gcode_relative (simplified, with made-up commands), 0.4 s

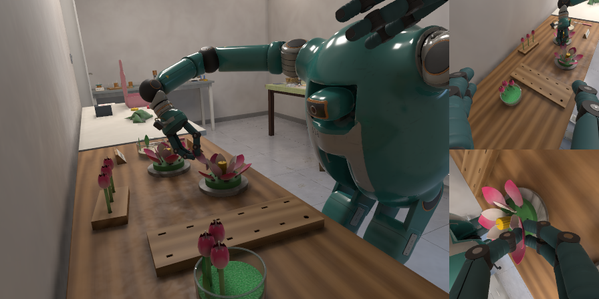R 460 -212 881, -34 52 -78, 60 -52 -61, 0, tips 0 -8 145, 12 6 147, -12 6 146. L 392 315 1175, 51 -70 -50, -84 -52 -13, 126, tips 0 75 145, 12 -74 147, -12 -74 147. Base. Camera 716 597 1159, -38 -87 -31, -91 42 -6

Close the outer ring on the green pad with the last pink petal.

T1 G91 G1 X-2.5 Y2.6 Z-7.0
